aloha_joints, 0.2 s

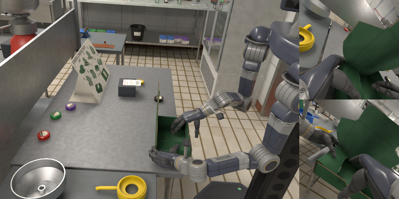R joints -66 3 17 110 -30 -72 44, 404 36 84, 19 11 -97, 98 7 20, 96, tips 15 -12 123, 21 106 124, 5 107 126, -13 107 122, -28 103 103. L joints 15 8 4 80 68 -70 3, 503 121 65, 0 -95 -31, -98 -7 19, 96, tips 16 14 121, 20 -97 126, 4 -106 125, -12 -107 121, -28 -104 102. Torso joints 609. Base. Camera 588 966 840, 0 -85 -53, -100 -3 6
[0.267, 0.144, 0.070, 1.389, 1.179, -1.227, 0.053, 1.00, 0.016, 0.014, 0.121, 0.020, -0.097, 0.126, 0.004, -0.106, 0.125, -0.012, -0.107, 0.121, -0.028, -0.104, 0.102, -1.148, 0.051, 0.302, 1.913, -0.524, -1.265, 0.766, 1.00, 0.015, -0.012, 0.123, 0.021, 0.106, 0.124, 0.005, 0.107, 0.126, -0.013, 0.107, 0.122, -0.028, 0.103, 0.103, 0.609, 0.000, 0.000, 0.000]

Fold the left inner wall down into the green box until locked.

[0.268, 0.146, 0.071, 1.380, 1.182, -1.226, 0.040, 0.89, 0.013, 0.010, 0.122, 0.020, -0.094, 0.126, 0.004, -0.106, 0.125, -0.012, -0.107, 0.122, -0.028, -0.104, 0.102, -1.171, 0.117, 0.264, 1.822, -0.595, -1.222, 0.848, 1.00, 0.015, -0.013, 0.124, 0.021, 0.106, 0.124, 0.005, 0.107, 0.126, -0.013, 0.106, 0.122, -0.028, 0.105, 0.103, 0.609, 0.000, 0.000, 0.000]
